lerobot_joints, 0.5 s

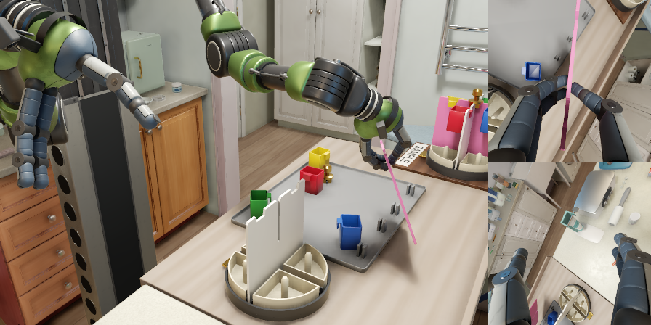R joints 30 18 121 43 -75 119, 631 -432 443, 65 -21 -73, -68 -59 -44, 126, tips 0 -75 146, 12 74 147, -12 74 147. L joints -19 36 61 -58 -75 -128, 715 169 229, 6 45 -89, 79 52 32, 0, tips 0 8 145, 12 -8 146, -12 -7 147. Torso joints 826. Base. Camera 1049 -656 629, -60 68 -43, 76 65 -3
{"right_j1.pos": 30.0, "right_j2.pos": 18.2, "right_j3.pos": 120.5, "right_j4.pos": 42.8, "right_j5.pos": -75.0, "right_j6.pos": 118.7, "right_grip.pos": 100, "right_thumb_x.pos": 0.0, "right_thumb_y.pos": -74.9, "right_thumb_z.pos": 145.6, "right_index_x.pos": 11.5, "right_index_y.pos": 73.6, "right_index_z.pos": 146.7, "right_middle_x.pos": -11.5, "right_middle_y.pos": 73.6, "right_middle_z.pos": 146.7, "left_j1.pos": -18.5, "left_j2.pos": 35.5, "left_j3.pos": 61.2, "left_j4.pos": -58.2, "left_j5.pos": -75.4, "left_j6.pos": -127.9, "left_grip.pos": 0, "left_thumb_x.pos": 0.0, "left_thumb_y.pos": 7.8, "left_thumb_z.pos": 144.5, "left_index_x.pos": 11.5, "left_index_y.pos": -7.8, "left_index_z.pos": 146.3, "left_middle_x.pos": -11.5, "left_middle_y.pos": -7.4, "left_middle_z.pos": 146.8, "t1.pos": 825.9, "forward.pos": 0.0, "left.pos": 0.0, "turn_left.pos": 0.0}

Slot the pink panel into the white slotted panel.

{"right_j1.pos": 30.0, "right_j2.pos": 18.2, "right_j3.pos": 120.6, "right_j4.pos": 42.8, "right_j5.pos": -75.0, "right_j6.pos": 118.7, "right_grip.pos": 100, "right_thumb_x.pos": 0.0, "right_thumb_y.pos": -74.8, "right_thumb_z.pos": 145.6, "right_index_x.pos": 11.5, "right_index_y.pos": 73.6, "right_index_z.pos": 146.8, "right_middle_x.pos": -11.5, "right_middle_y.pos": 73.6, "right_middle_z.pos": 146.8, "left_j1.pos": -18.5, "left_j2.pos": 39.6, "left_j3.pos": 59.7, "left_j4.pos": -56.9, "left_j5.pos": -93.4, "left_j6.pos": -90.9, "left_grip.pos": 0, "left_thumb_x.pos": 0.0, "left_thumb_y.pos": -20.4, "left_thumb_z.pos": 126.2, "left_index_x.pos": 11.5, "left_index_y.pos": 15.3, "left_index_z.pos": 133.3, "left_middle_x.pos": -11.5, "left_middle_y.pos": 17.4, "left_middle_z.pos": 133.1, "t1.pos": 825.9, "forward.pos": 0.0, "left.pos": 0.0, "turn_left.pos": 0.0}
